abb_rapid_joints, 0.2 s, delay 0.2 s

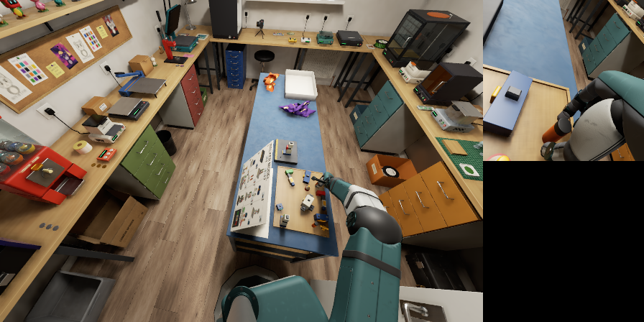R joints -51 73 66 3 16, 493 567 837, -11 12 -99, 78 62 -1, 18, tips 15 23 124, 15 70 126, 7 43 74. Torso joints 743. Base. Head 77 55. Camera -44 244 1684, 13 56 -82, 98 -22 0
MoveAbsJ [-50.8,73.5,66.2,3.1,15.6], vmax, fine, tool0;
g_MoveTo 18.3;
Set_thumb [15.4,23.5,124.2];
Set_index [15.2,70.2,125.6];
Set_middle [6.6,43.4,73.9];
Set_torso [743.1];
Set_base [0.0,0.0,0.0];
Set_head [77.3,55.0];

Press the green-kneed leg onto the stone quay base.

MoveAbsJ [-51.8,63.9,76.7,2.1,14.8], vmax, fine, tool0;
g_MoveTo 19.2;
Set_thumb [15.4,21.1,124.2];
Set_index [15.2,72.6,125.6];
Set_middle [6.6,43.5,74.2];
